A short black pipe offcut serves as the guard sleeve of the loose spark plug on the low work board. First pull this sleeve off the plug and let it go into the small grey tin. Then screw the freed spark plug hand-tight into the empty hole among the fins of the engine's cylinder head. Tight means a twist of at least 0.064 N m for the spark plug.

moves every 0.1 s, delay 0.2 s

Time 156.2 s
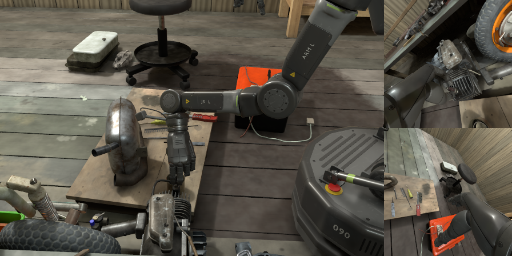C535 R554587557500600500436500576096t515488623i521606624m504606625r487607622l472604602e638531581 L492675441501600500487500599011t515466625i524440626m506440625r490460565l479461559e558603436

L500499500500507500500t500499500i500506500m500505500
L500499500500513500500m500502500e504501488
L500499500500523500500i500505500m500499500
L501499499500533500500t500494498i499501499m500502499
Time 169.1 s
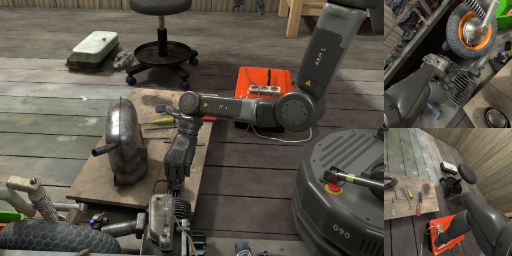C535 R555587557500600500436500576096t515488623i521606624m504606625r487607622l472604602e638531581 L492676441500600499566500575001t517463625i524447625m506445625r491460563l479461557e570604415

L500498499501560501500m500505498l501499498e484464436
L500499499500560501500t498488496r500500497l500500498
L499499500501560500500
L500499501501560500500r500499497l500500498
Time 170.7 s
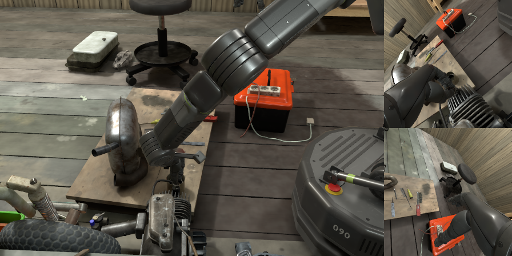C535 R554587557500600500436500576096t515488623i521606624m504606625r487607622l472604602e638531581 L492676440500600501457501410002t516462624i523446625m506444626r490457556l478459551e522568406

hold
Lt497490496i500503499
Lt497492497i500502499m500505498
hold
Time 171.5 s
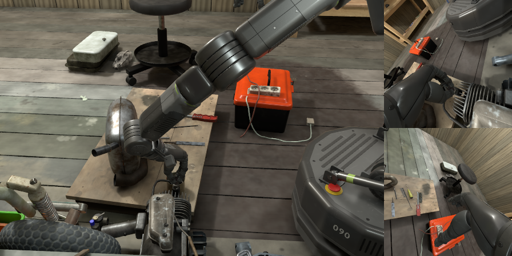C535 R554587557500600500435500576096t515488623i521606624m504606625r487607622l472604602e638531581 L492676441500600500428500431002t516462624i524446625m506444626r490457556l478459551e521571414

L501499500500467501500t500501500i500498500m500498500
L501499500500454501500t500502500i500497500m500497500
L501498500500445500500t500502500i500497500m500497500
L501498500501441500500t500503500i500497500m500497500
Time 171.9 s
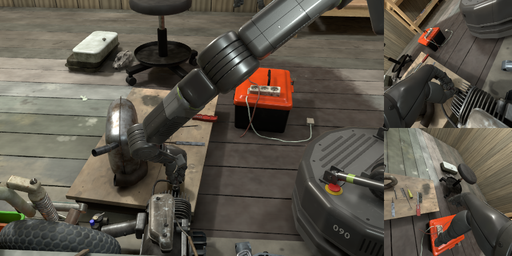C535 R554587557500600500436500576096t515488623i521606624m504606625r487607622l472604602e638531581 L492676441500600500454500411006t516464625i524444625m507443626r490457556l478459551e523567403

L501498501501441501500
L501499500500449501500
L502499500500458500500
L502500500500463500500m500499500
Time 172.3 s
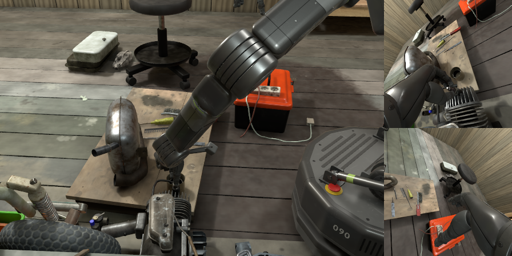C535 R554587557500600500436500576096t515488623i521606624m504606625r487607622l472604602e638531581 L492676441500600500532500405012t515467625i524441625m507439626r490457556l478459551e529562389

L502500500500458500500e544531483
L501499500500448500500r500501502l500501501
L499498499500442501500i500499500m500500499r500501504l500501503
L500498498499440501500
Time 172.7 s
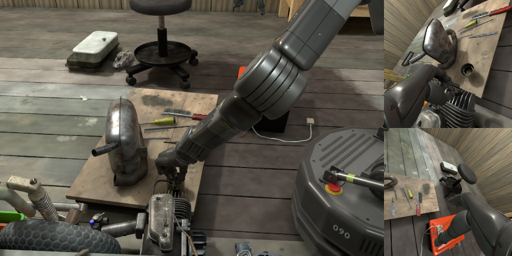C535 R554587557500600500436500576096t515488623i521606624m504606625r487607622l472604602e638531581 L493676441501600500578499438013t516467625i524441625m507439626r490457556l478459551e546573382

L500499499499440501500r500501506l501501505e548554539
L500499501499440501500
L499499503500440501500r500500503l500500503
L500498503500440501500i499500500r500500502l500500502e507532567
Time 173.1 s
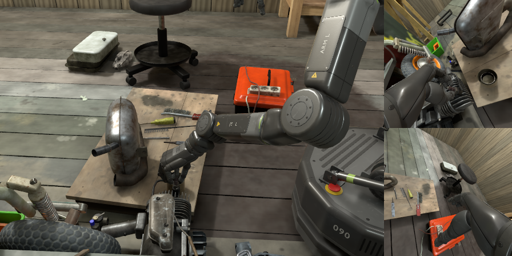C535 R554587557500600500435500576096t515488623i521606624m504606625r487607622l472604602e638531581 L492676440501600500599499516013t516468625i524440625m507439625r490459562l478460556e566594394

L500498503499440501500t499500499r500500502
L499498503499440500500l501500501
L499499504499440500500l501500501
L498498504499441500500
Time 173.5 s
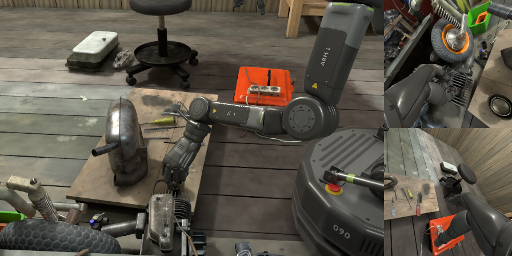C535 R554587557500600500436500576096t515488623i521606624m504606625r487607622l472604602e638531581 L493676440500600501554499584014t515468624i523440625m507439625r490459565l478460558e567604419

L499498504499457500500t501499500
Lr500501501
hold
L499498501500500500500
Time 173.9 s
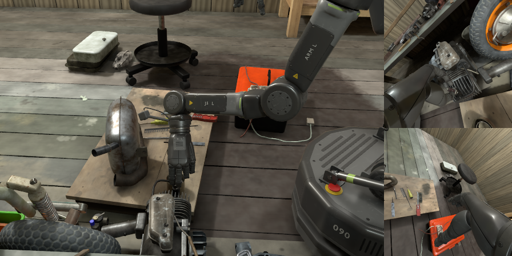C535 R554587558500600500436500576096t515488623i521606624m504606625r487607622l472604602e638531581 L493676441501600500488500599013t515468624i523440625m507439625r490459565l479460559e558603437

hold
hold
L500498500500501501500t500497500i500503500m500504500
L500498500500503501500t500496500i500505500m500505500
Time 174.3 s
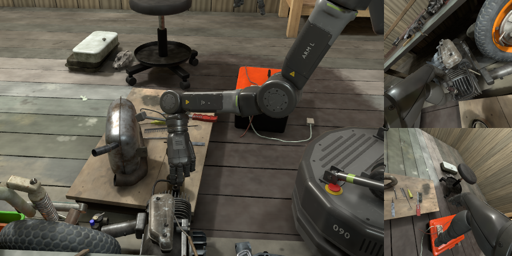C535 R554587557500600500436500576096t515488623i521606624m504606625r487607622l472604602e638531581 L492676441501600500487500599013t515467624i523440625m507439625r490460566l479460559e558603437

L501499500500507500500m500505500
L500499500500512500500t500496500i500505500m500505500e504502490
L500499500500521500500t500501500i500505500m500505500
L500499500500531500500t500499499i500501499m500501499
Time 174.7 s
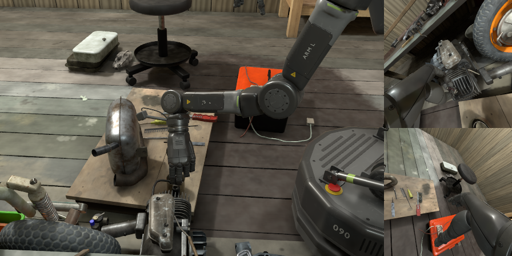C535 R554587557500600500436500576096t515488623i521606624m504606625r487607622l472604602e638531581 L492676441500600500496500600005t515464624i524444626m507444626r490460566l479460559e560604435

L500499500500543500500t500494498i499501499m499502498r500499498l500500499
L500499500500553501500t500489497i499502498m499502498r500500497l500500497e519497445
L500498499500559501500t500492498m500502499r500500497l501500497
L500498499501560500500t500492498r500500497
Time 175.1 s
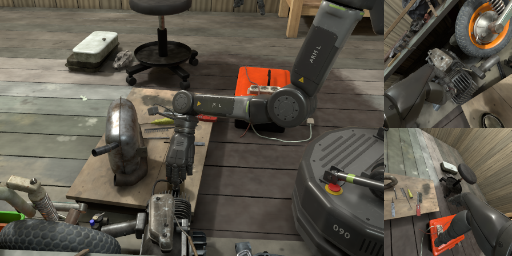C535 R554587557500600500435500576096t515488623i521606624m504606625r487607622l472604602e638531581 L492676441501600500540500592003t516464624i523445625m506445625r490460565l478460559e567604419

L500498499501560500500t499491497i499504499m500503499r500500497l501499498e495472436
L500498499501560500500t499490497r500500497l500500498
L499499499500560500500r500500497l500500498
L499499500501560500500i499505498m500504498r500499497l500500498e457451459
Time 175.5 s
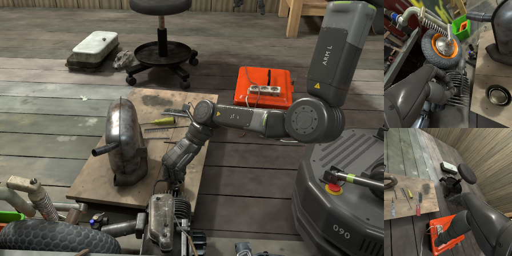C535 R554587557500600500436500576096t515488623i521606624m504606625r487607622l472604602e638531581 L492676441500600499598500521002t516463624i523445625m506445625r490460561l479460555e566594393

L500499501501561500500r500499497l500499498
L500499501501559500500
L500499500501550500500
L499498500501541500500i500503499r500499499l500499498
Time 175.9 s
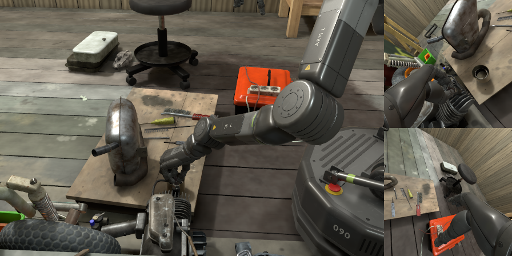C535 R554587557500600500435500576096t515488623i521606624m504606625r487607622l472604602e638531581 L493676441500600499587499450002t516463624i523446625m506445625r490459558l478459553e546574381

R501499500 L499498500501536500500e460476522
L499498500501542500500
L499498501500551500500t499489496m500503499r500499499e476498530
L499498500500557500500
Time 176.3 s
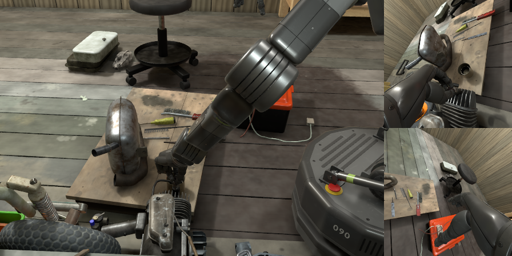C535 R554587558500600500436500576096t515488623i521606624m504606625r487607622l472604602e638531581 L492676441500600500544500410002t516463624i524447625m506446624r490458557l478458551e529562389

L499499500499559500500
L499499501499560500500
L500499501499559500500t500490497i499505499m500505498r499499500
L500498501499543499500
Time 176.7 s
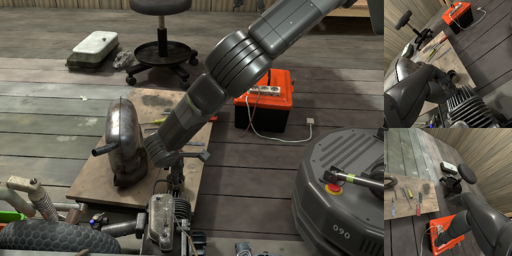C535 R554587557500600500436500576096t515488623i521606624m504606625r487607622l472604602e638531581 L492676440499600500467500406001t516462624i524446625m506445625r490458556l478458551e523567404

L500498501499521500500
hold
hold
L501499501500500500500
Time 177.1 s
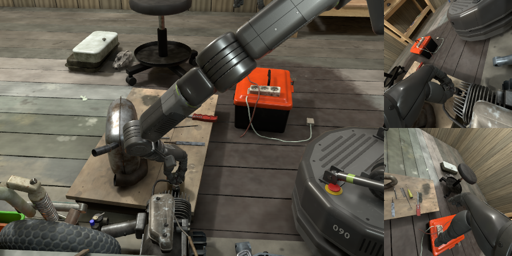C535 R554587557500600500436500576096t515488623i521606624m504606625r487607622l472604602e638531581 L492676441500600500426500433001t517462624i524446626m506445625r489457556l478458551e521571414

hold
hold
L501499500500495500500t499491497i498504498l500500501
L501499500500489500500t499495498i499501499m500501499r500500502l501501503
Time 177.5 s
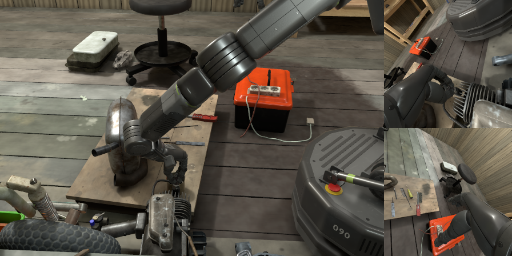C535 R554587557500600500436500576096t515488623i521606624m504606625r487607622l472604602e638531581 L492676441500600500426500433001t517462624i524446626m506445625r489457556l478458551e522572415

L501499500500478500500t498501500i500496500m500496500r501502507l501503504
L501499500500467500500t498505500i500494500m500494500r501503508l500501505
L501498501500454501500t499505500i500494500r500501504l500501504
L501498501500446501500t499504500i500495500m500496500r500500502
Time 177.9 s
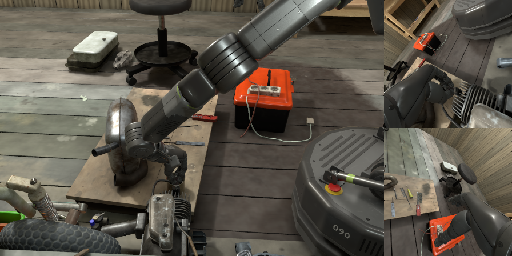C535 R554587557500600500436500576096t515488623i521606624m504606625r487607622l472604602e638531581 L492676440500600500442500419004t516463624i524444625m506443625r490459561l479460554e523569407

L500498500500441500500i500498500m500499500r500500502l500500502
L500498500501441500500r500500502l501500502
L501498500501448501500i500501500
L502499500500454501500r500500501
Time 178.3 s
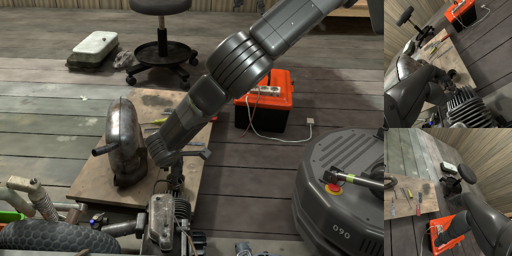C535 R554587557500600500436500576096t515488623i521606624m504606625r487607622l472604602e638531581 L492676441501600500512500401014t515468624i524438625m506439625r490459565l478461558e527563391

L502499501500459500500t500499500l500500501
L501499500500457500500
L500499499500455500500e555543492
L500499499499450501500e560551505
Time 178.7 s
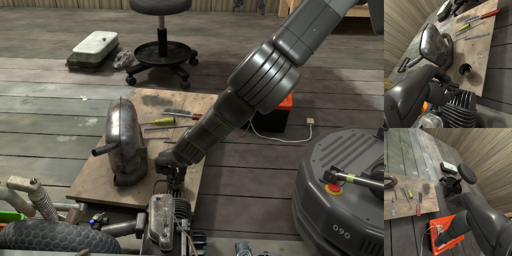C535 R554587557500600500436500576096t515488623i521606624m504606625r487607622l472604602e638531581 L492676441501600500569500428013t515467624i524439625m506439625r490459566l479461559e541569382

L500499499499445501500
L500498500500441501500
L500499501500440501500e537550552
L500499502499441501500
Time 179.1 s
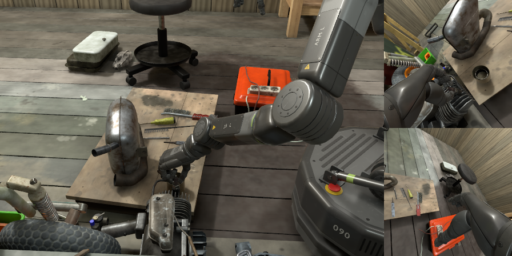C535 R554587557500600500436500576096t515488623i521606624m504606625r487607622l472604602e638531581 L492676440501600501600499502013t515467624i524439625m506439625r490459566l479461560e564590388

L499499503499441501500
L500499503499440500500e496524570
L499498503499440500500
L499498504499440500500t501500500
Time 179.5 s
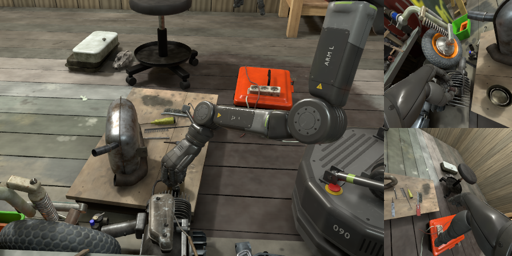C535 R554587557500600500436500576096t515488623i521606624m504606625r487607622l472604602e638531581 L492676440501600501566499575013t514467624i524439625m506439625r490459566l479461560e570603412

L498498504499441501500
L499498504499452501500
L499498503499475500500
hold
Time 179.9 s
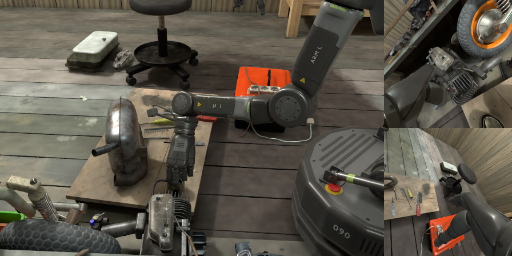C535 R554587557500600500436500576096t515488623i521606624m504606625r487607622l472604602e638531581 L492676440500600500500500600014t515468624i524439625m506439625r490459566l479461560e560604436

L499498501500500500500
hold
Lt500498500i500502500m500502500
L500498501500501500500t500495500i500504500m500504500
L500498500500503500500i500504500m500504500
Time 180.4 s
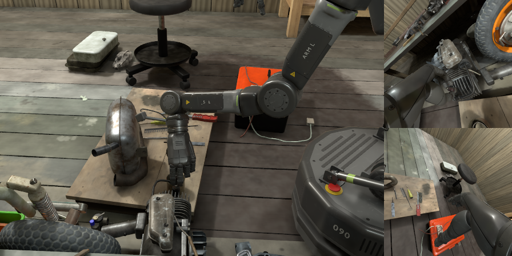C535 R554587557500600500436500576096t515488623i521606624m504606625r487607622l472604602e638531581 L492676441500600500487500599013t515467624i524439625m506439625r490459566l479461560e558603438

L500498500500507500500t500496500i500505500m500504500
L500499499500511501500t500499500i500505500m500504500
L500499499500520501500t500501500i500505500m500505500e510503481
L500499500500531500500t500497499i499501500m500500499
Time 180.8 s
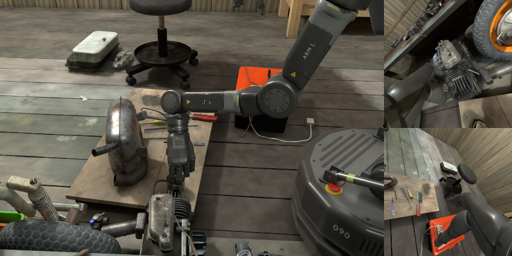C535 R554587557500600500436500576096t515488623i521606624m504606625r487607622l472604602e638531581 L492676441501600500493500600005t515464625i524445625m506444625r490459566l479461560e560604436

L500499500500544500500t501491498i499501499m500501499r500500498l500500499
L500499500500553500500t500489497i499502499m500501499r500500497l501500497
L501499499500558500500i499503499m500503499
L500499499500560500500t499490496i499503498r500500497l501500497e506482433
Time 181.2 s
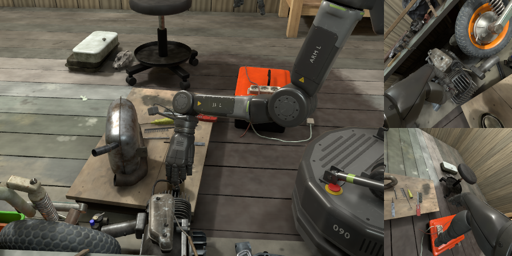C535 R554587557500600500436500576096t515488623i521606624m504606625r487607622l472604602e638531581 L492676441500600500540500592002t516463625i523446625m506445625r490459565l479461559e568605420

L500499499501561500500t499489496i499504498m500504498r500500497
L500499499501561500500r500500497l500500498
L500499499501560500500r500500497l500500498e471456445
L499499499501560500500l500499498
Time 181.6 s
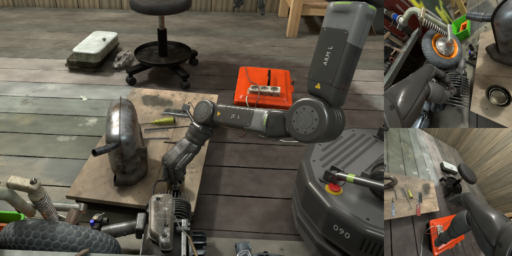C535 R554587557500600500436500576096t515488623i521606624m504606625r487607622l472604602e638531581 L492676441501600499595500532002t516463624i523447625m506445625r490460561l479461555e567595394

L499499500501560500500r500499497l500499498
L500499500501558500500
L499499500501550500500
L499499499501541500500i500502499m500505498r499499498l500499499
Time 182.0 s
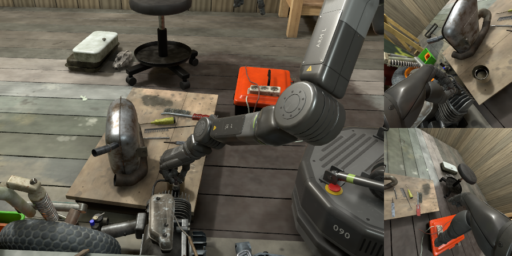C535 R554587557500600500436500576096t515488623i521606624m504606625r487607622l472604602e638531581 L493676441500600499582499443002t515463624i523448625m506444625r491459558l479460553e547575381

L498498499501535500500
L498498499501539500500e467484525
L498498500500548500500
L498498500499557500500
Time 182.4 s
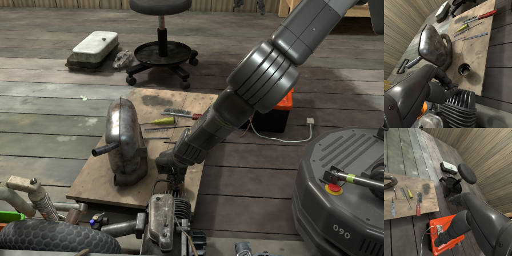C535 R554587557500600500436500576096t515488623i521606624m504606625r487607622l472604602e638531581 L493676441500600500546500411002t515463624i524448624m506445625r490458556l478459552e529563389

L498498500499559500500
L498499500500559500500
L498499501500559500500
L498498501499547500500
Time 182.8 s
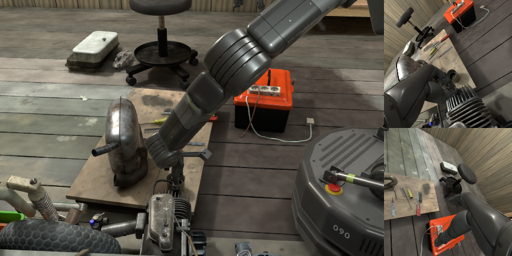C535 R554587557500600500436500576096t515488623i521606624m504606625r487607622l472604602e638531581 L492676440500600500471500404001t516462624i524447624m506444625r490458556l478459552e523567403

L499498501499526500500t498490497r500499499l500500499
hold
hold
hold
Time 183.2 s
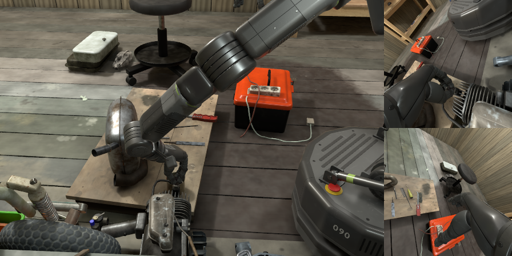C535 R554587557500600500436500576096t515488623i521606624m504606625r487607622l472604602e638531581 L492676440501600500426501433001t516462624i524447625m506444625r490457556l478459551e521572415

hold
hold
L500498501500495501500t498495499i500501500m500503499
L500498501500488501500t499500500i500501500m500501500
L500498501500478500500t500501500i500499500m500499500
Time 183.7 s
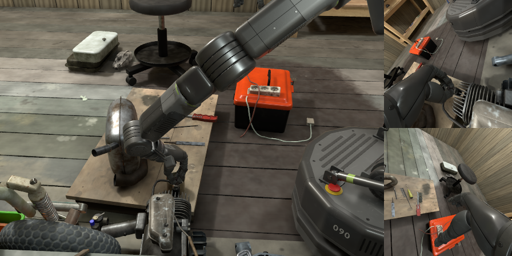C535 R554587557500600500436500576096t515488623i521606624m504606625r487607622l472604602e638531581 L492676440500600500428500431002t516462624i524447625m506444625r490457555l478459551e521571415

L500499501500468500500t500502500i500498500m500498500
L500499501500455500500t500502500i500497500m500497500
L501498500500446501500t500502500i500497500m500497500
L501498500501441501500t500502499
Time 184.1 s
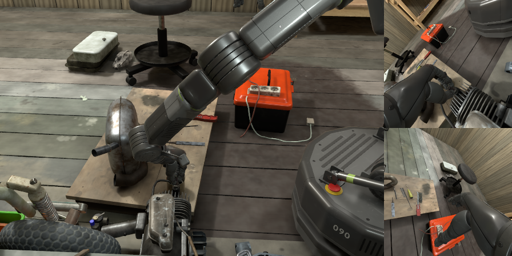C535 R554587557500600500436500576096t515488623i521606624m504606625r487607622l472604602e638531581 L492676441500600500463500407007t516465625i525444625m506442625r490457555l478459551e523567403

L501498500501441501500t500502499
L501499500500448500500
L502499500500456500500
L502500500500460500500t500499500
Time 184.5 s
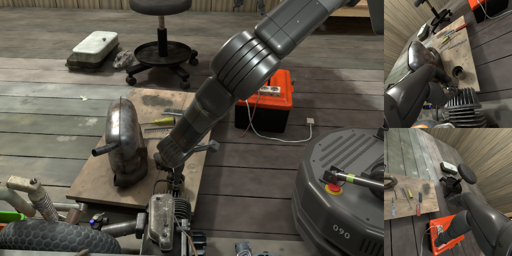C535 R554587557500600500436500576096t515488623i521606624m504606625r487607622l472604602e638531581 L492676441500600500539500408012t516468624i524442625m506440625r490457555l478459551e529562389

L502500499500460500500t501498500
L501499499500456501500t500499500i500499500r500501502l500501501
L501499499499453501500
L500499498499447501500
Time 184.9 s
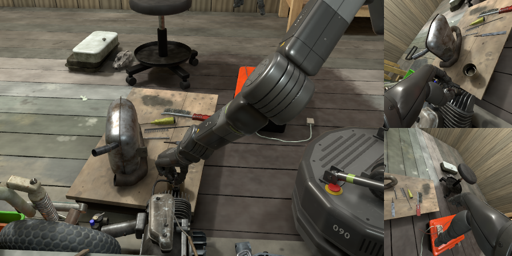C535 R554587557500600500436500576096t515488623i521606624m504606625r487607622l472604602e638531581 L492676441501600501587500452011t516467624i524442625m506440625r490458556l478459551e546574382

L499499500499442501500i499499500r500500502l501500501
L500500501499440501500i499499500r500503503l501501505e541551552
L500499502499441501500i500499500r500501506l501501504
L500499502499441501500i500499500
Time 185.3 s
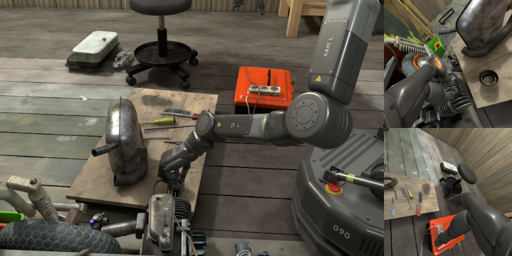C535 R554587557500600500436500576096t515488623i521606624m504606625r487607622l472604602e638531581 L492676440501600500598499519012t516467624i524441625m506440625r490459559l478460553e567595393

L500499503500440501500r500499503l500500502e499525571
L500499503499440500500r500500502
L499498503499441500500l500500502
L499498504499440500500t500499500r500500501
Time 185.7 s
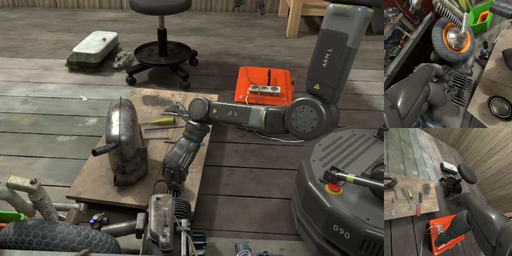C535 R554587557500600500436500576096t515488623i521606624m504606625r487607622l472604602e638531581 L492676440500600501553499585013t515468624i524440625m506440625r490460564l478461557e569605419

L499499504499449500500
L500498504499470500500l501500501
hold
Lr500500501
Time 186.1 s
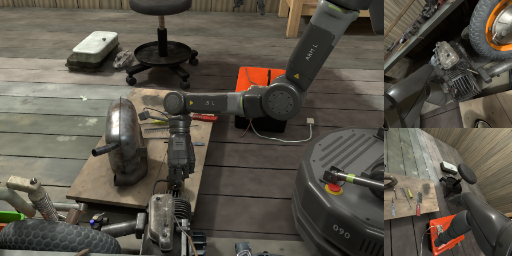C535 R554587558500600500436500576096t515488623i521606624m504606625r487607622l472604602e638531581 L492676441500600500488500599012t515467624i524440625m506440625r490460565l478461558e559604438

Ll500500501
Lt500499500i500501500m500502500
L499499500500501500500t500496500i500504500m500505500
L499499500500502500500t500496500m500505500
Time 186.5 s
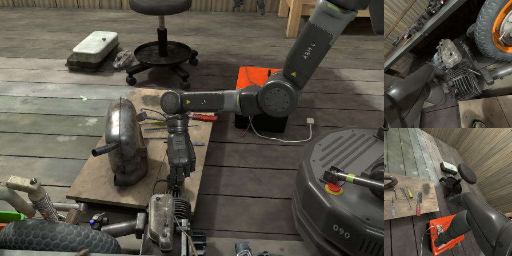C535 R554587557500600500436500576096t515488623i521606624m504606625r487607622l472604602e638531581 L492676441500600500487500599012t515467624i524440625m506440625r490460566l479461559e559603439

L499498500500506500500t500496500i500504500m500505500
L500498500500510501500t500501500i500504500m500501500
L500499500500519501500i500504500e511504482
L500499500500528500500i500505500
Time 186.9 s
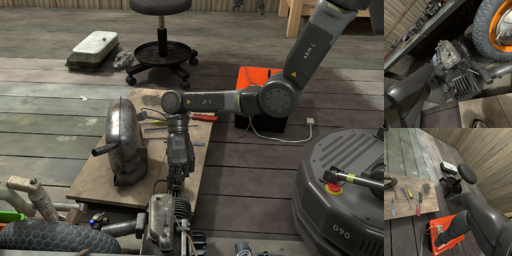C535 R554587557500600500436500576096t515488623i521606624m504606625r487607622l472604602e638531581 L492676441500600500495500600005t515464625i524445625m506444626r490460566l479461559e560604437

L500499499500541500500t500496499i499501499m500503498
L501499500501552500500t501491498i499501499m500505498r500500498l500500498
L501499499501559500500t501490498i499501499m500506498r500500497l501500497
L501499499500560500500t500490497i499503499r500500497e510484434
